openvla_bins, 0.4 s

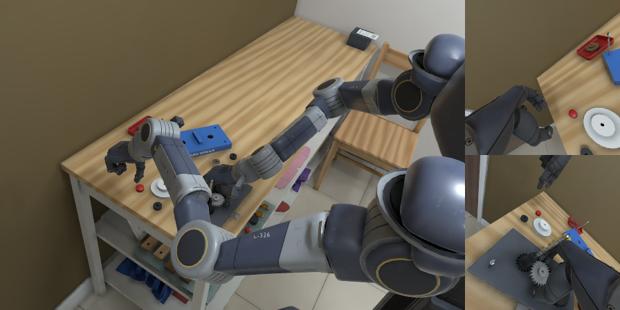R -49 127 1044, -12 72 68, -86 -42 30, 55, tips 15 11 124, 24 80 125, 6 80 125, -10 43 56, -22 42 51. L -275 50 960, -15 73 66, 85 44 -30, 39, tips 15 -20 124, 24 -73 125, 6 -74 125, -10 -40 66, -22 -39 59. Base. Camera 820, 15 -73 -66

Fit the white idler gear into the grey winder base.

130 117 120 128 126 127 150 128 128 128 128 128 128 128 128 128 128 128 128 128 128 128 128 128 128 128 128 128 102 128 128 128 128 128 128 128 128 128 128 128 128 128 128 128 128 128 128
